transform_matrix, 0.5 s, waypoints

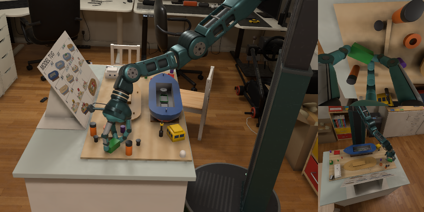R 468 453 38, 0 3 -100, -22 -97 -3, 40, tips 0 -62 153, 10 6 153, -10 6 154. Base. Camera 105 1292 716, 21 -84 -51, -96 -28 6
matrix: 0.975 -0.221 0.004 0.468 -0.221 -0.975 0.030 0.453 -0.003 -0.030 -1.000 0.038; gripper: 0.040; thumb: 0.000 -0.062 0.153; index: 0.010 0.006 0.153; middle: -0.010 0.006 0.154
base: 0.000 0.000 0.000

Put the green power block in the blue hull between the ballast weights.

matrix: 0.975 -0.221 0.004 0.468 -0.221 -0.975 0.030 0.453 -0.003 -0.030 -1.000 0.081; gripper: 0.025; thumb: 0.000 -0.048 0.153; index: 0.006 0.004 0.151; middle: -0.007 0.004 0.153
